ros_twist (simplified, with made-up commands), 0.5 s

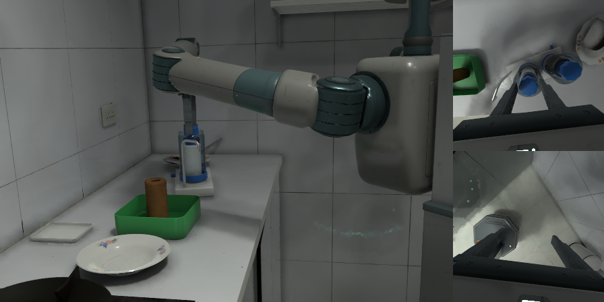R 366 -374 159, 0 0 -100, 0 -100 0, 128. L 728 229 210, 0 0 -100, 77 -64 0, 60. Base. Camera -621 963 459, 82 -53 -21, -55 -84 -4

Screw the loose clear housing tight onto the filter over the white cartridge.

right_twist: {linear: {x: 0.000, y: 0.000, z: 0.000}, angular: {x: 0.00, y: 0.00, z: 0.00}}
right_gripper: {position: 0.128}
left_twist: {linear: {x: -0.001, y: 0.000, z: 0.000}, angular: {x: 0.00, y: 0.00, z: 1.96}}
left_gripper: {position: 0.060}
cmd_vel: {linear: {x: 0.000, y: 0.000}, angular: {z: 0.000}}
